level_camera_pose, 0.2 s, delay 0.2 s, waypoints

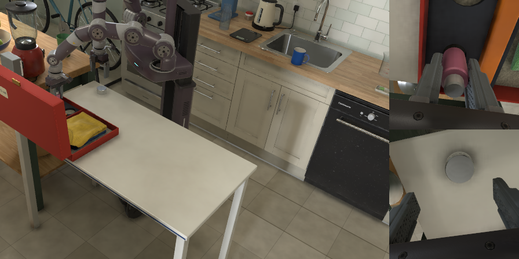R -393 1121 2032, 1 100 0, 81 0 -59, 94. L -577 1185 1838, -1 100 0, -59 -1 -81, 31. Base. Camera 2048, 7 58 81, 99 -12 0
R402780758501600500581500441094 L356796710499600500441499419031 B500500500

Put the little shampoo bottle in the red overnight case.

R402780758500600501580500440094 L356799710499600500441499419025
